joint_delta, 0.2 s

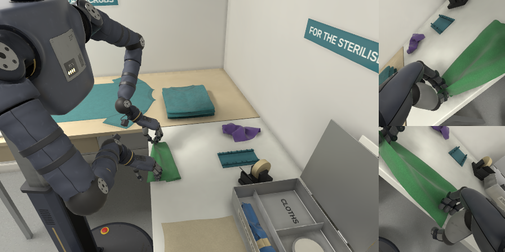R joints 29 13 -108 95 -17 -73 93, 272 65 864, 5 2 -100, 93 36 6, 42, tips 15 19 124, 21 75 125, 4 76 125, -12 76 122, -28 78 109. L joints 33 61 -116 117 -31 -68 123, 259 267 891, 6 1 -100, -99 -9 -6, 1, tips 16 -41 123, 21 -56 124, 4 -57 125, -13 -52 122, -28 -54 109. Torso joints 937. Base. Camera 496 -663 1611, -6 83 -56, 100 6 -1

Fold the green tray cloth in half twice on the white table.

R487503489494454497521500t500500500i500500500m500500499r500500500l500500500 L486497499495469486516499t500497499i500502499m500500500r500500500l500500500 B500500500
